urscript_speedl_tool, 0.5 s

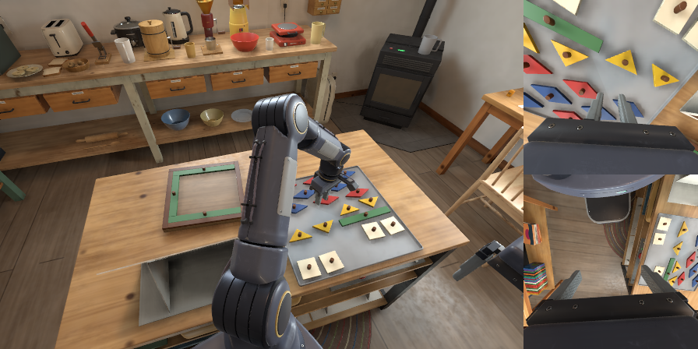R 355 405 113, 0 100 0, -47 0 88, 110. L 216 711 563, -1 100 1, -79 -1 -62, 27. Base. Head 62 46. Camera 803, 0 72 69, 100 0 0

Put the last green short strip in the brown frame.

speedl(in_tool([0.000, 0.000, 0.000, 0.00, 0.00, 0.00]), a=5) # right
rq_move(0) # right
speedl(in_tool([0.174, -0.175, 0.006, 0.00, 0.01, 0.47]), a=5) # left
rq_move(193) # left
set_base([0.000, 0.000, 0.000])
set_head([0.00, 0.00])
